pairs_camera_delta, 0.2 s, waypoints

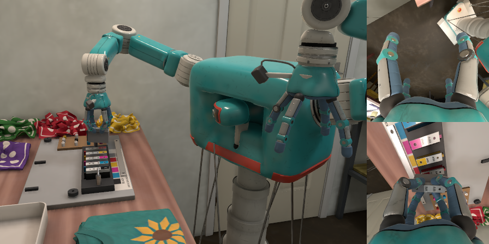R -282 23 1071, -2 96 29, -72 -22 66, 24, tips 0 -17 123, 17 0 122, 0 20 122, -20 0 123. L 210 27 558, -3 96 29, -64 -24 73, 126, tips 0 73 123, 73 0 123, 0 -73 123, -73 0 123. Base. Camera 488, 3 -95 -30

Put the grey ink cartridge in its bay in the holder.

R: position x=-21 y=+3 z=+36 rotation rx=+0.4 ry=-11.0 rz=-3.5 grip=-15 thumb thumb_x=+0 thumb_y=+12 thumb_z=-6 index index_x=-13 index_y=+0 index_z=-6 middle middle_x=-2 middle_y=-15 middle_z=-7 ring ring_x=+17 ring_y=+0 ring_z=-8 | L: position x=+0 y=+0 z=+0
